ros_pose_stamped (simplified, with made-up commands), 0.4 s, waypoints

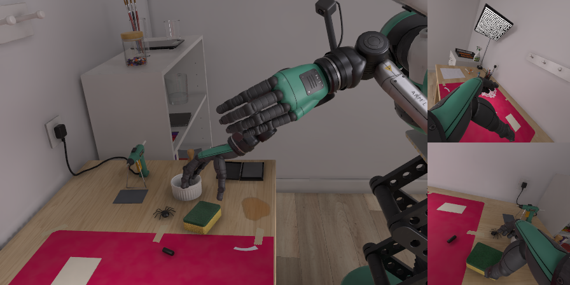R 636 140 838, 26 35 -90, 94 -30 16, 86, tips 15 -4 124, 21 97 126, 4 98 125, -12 98 122, -28 98 106. L 504 363 1140, 87 -21 -44, -30 -94 -14, 96, tips 15 12 123, 21 -106 124, 4 -106 125, -13 -107 122, -28 -104 102. Camera 444 953 1341, 17 -90 -41, -99 -15 -8
right_pose: {position: {x: 0.6357, y: 0.1400, z: 0.8385}, orientation: {x: -0.777, y: -0.588, z: -0.217, w: 0.063}}
right_gripper: {position: 0.0861}
right_thumb: {thumb_x: 0.0150, thumb_y: -0.0036, thumb_z: 0.1243}
right_index: {index_x: 0.0210, index_y: 0.0975, index_z: 0.1256}
right_middle: {middle_x: 0.0040, middle_y: 0.0976, middle_z: 0.1253}
right_ring: {ring_x: -0.0124, ring_y: 0.0978, ring_z: 0.1217}
right_little: {little_x: -0.0282, little_y: 0.0982, little_z: 0.1055}
left_pose: {position: {x: 0.5041, y: 0.3634, z: 1.1400}, orientation: {x: 0.834, y: -0.166, z: 0.527, w: 0.019}}
left_gripper: {position: 0.0960}
left_thumb: {thumb_x: 0.0150, thumb_y: 0.0119, thumb_z: 0.1231}
left_index: {index_x: 0.0211, index_y: -0.1056, index_z: 0.1242}
left_middle: {middle_x: 0.0040, middle_y: -0.1062, middle_z: 0.1253}
left_ring: {ring_x: -0.0126, ring_y: -0.1069, ring_z: 0.1215}
left_little: {little_x: -0.0282, little_y: -0.1044, little_z: 0.1022}

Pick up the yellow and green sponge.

right_pose: {position: {x: 0.6360, y: 0.1411, z: 0.8340}, orientation: {x: -0.776, y: -0.588, z: -0.218, w: 0.063}}
right_gripper: {position: 0.0863}
right_thumb: {thumb_x: 0.0151, thumb_y: -0.0039, thumb_z: 0.1240}
right_index: {index_x: 0.0210, index_y: 0.0977, index_z: 0.1255}
right_middle: {middle_x: 0.0040, middle_y: 0.0974, middle_z: 0.1253}
right_ring: {ring_x: -0.0125, ring_y: 0.0977, ring_z: 0.1217}
left_pose: {position: {x: 0.5040, y: 0.3627, z: 1.1402}, orientation: {x: 0.833, y: -0.166, z: 0.527, w: 0.019}}
